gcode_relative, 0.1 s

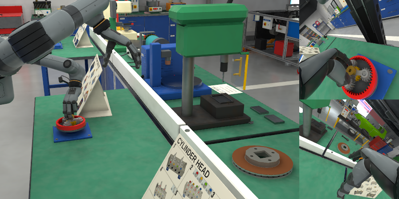R 482 -295 1255, 0 -1 -100, 87 -50 0, 96, tips 17 -13 122, 29 106 123, 6 107 125, -18 107 121. L 412 139 915, 2 -3 -100, 61 79 -1, 28, tips 17 -24 123, 26 -70 125, 6 -68 124, -13 -40 61. Base. Camera -57 -1397 1559, 48 81 -34, 86 -52 -1

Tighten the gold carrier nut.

T2 G91 G1 X-0.4 Y0.5 Z0.0 A-0.1 B0.2 C11.4 S30.4
T2 M100 (thumb) 0.2 2.0 0.3
T2 M100 (index) 0.1 -1.5 0.0
T2 M100 (middle) 0.0 -1.9 0.1
